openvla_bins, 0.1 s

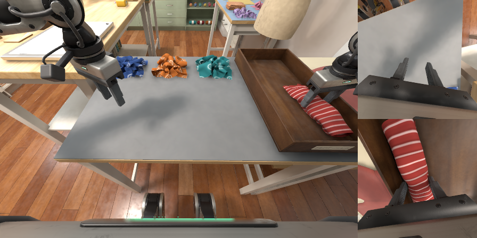R 474 -59 442, 21 57 80, -98 12 16, 56. L -189 -61 370, 0 60 80, -87 -40 30, 45. Base. Head 0 53. Camera 352, 0 -61 -80

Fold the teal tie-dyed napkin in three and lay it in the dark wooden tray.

127 125 123 128 128 128 130 128 128 128 128 128 128 104 128 128 128 128 128
